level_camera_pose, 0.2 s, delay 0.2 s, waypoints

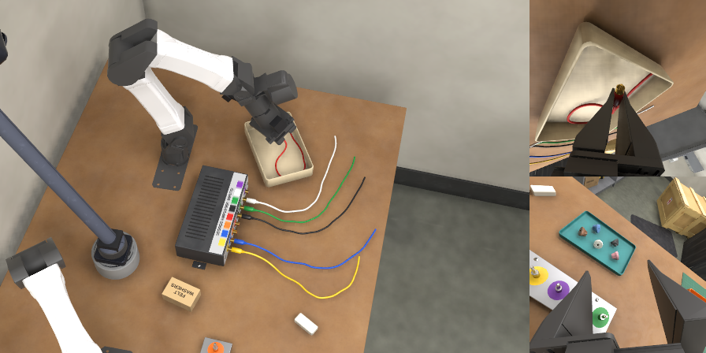R -95 1403 410, 88 47 2, 31 -56 -77, 75. L 32 1486 1105, 42 91 0, 69 -32 65, 10. Camera 1520, 1 84 55, 100 -1 0
R476851353588547502531444423075 L508872526542591500569468565010

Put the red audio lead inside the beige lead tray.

L509875525540591499569470566000
